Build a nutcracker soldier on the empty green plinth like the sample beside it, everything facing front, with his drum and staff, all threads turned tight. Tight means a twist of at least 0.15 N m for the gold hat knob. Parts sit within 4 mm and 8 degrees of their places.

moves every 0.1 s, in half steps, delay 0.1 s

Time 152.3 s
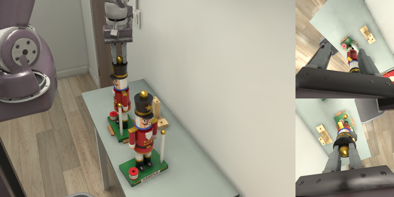C536 R476615463500600500400500492023e452503425 L474609503500600500590501457067e429501486

R500500498502620502500
R500500498500620500500
R498500498500620500500
R498500498500620500500
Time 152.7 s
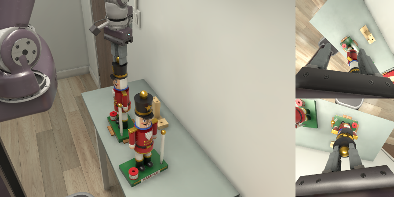C536 R476615463500600500423500564023e452503425 L474609503500600500590501457067e429501486

R498500498502620500500
R500500498502622500500
R500500498500620500500
R500500498500620500500
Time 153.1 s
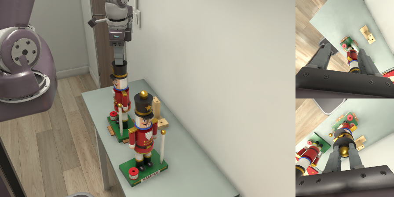C536 R476615463500600500512500599023e452503425 L474609503500600500590501457067e429501486

R498500498500620500500
R498500498502620500500
R498500498502622500500
R498500498500620500500
